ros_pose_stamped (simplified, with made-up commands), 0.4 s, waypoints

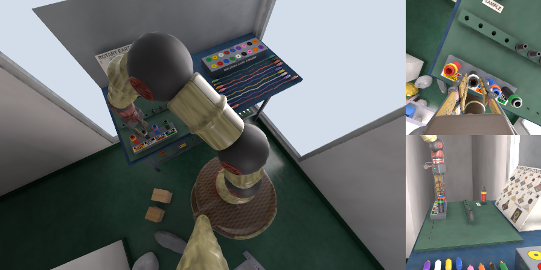R 510 272 976, 2 1 -100, 49 -87 0, 30. Camera 25 163 1737, 36 -20 -91, -48 -88 0
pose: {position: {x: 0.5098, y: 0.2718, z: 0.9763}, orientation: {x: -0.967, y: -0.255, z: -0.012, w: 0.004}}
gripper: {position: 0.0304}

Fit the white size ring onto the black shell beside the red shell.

pose: {position: {x: 0.5091, y: 0.2710, z: 0.9685}, orientation: {x: -0.967, y: -0.255, z: -0.008, w: 0.003}}
gripper: {position: 0.0211}
